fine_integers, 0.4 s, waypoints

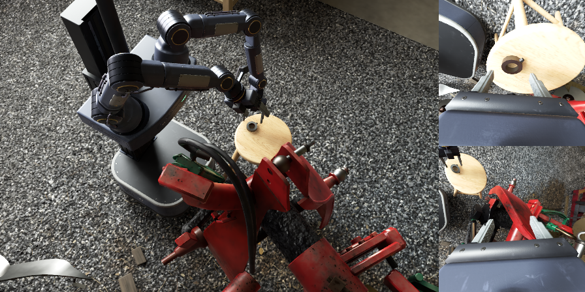R 504 63 1072, 49 23 -84, 84 14 52, 79. L 364 335 507, 16 -40 -90, 93 37 0, 78. Camera 830 -646 2349, -26 37 -89, 85 53 -2
50416,6257,107227,17664,21778,7348,7868,36403,33497,50706,15442,22833,-3480,7790

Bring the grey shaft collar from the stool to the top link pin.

50426,6239,107225,17666,21778,7351,7868,36934,32306,47044,14122,23604,-3129,7790
